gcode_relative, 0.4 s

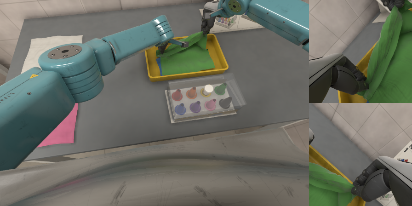R 611 -293 110, 3 0 -100, 100 -1 3, 0, tips 16 34 124, 22 46 124, 5 44 124. L 599 -116 35, 4 -1 -100, -99 16 -4, 0, tips 16 -38 125, 21 -50 126, 5 -48 125. Base. Head -9 66. Camera 118 -9 546, 40 -6 -91, -15 -99 0

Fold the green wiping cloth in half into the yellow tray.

T1 G91 G1 X2.1 Y-0.3 Z-4.6
T2 G91 G1 X12.0 Y0.4 Z-0.4 A-0.4 B-2.4 C0.0 S0.0
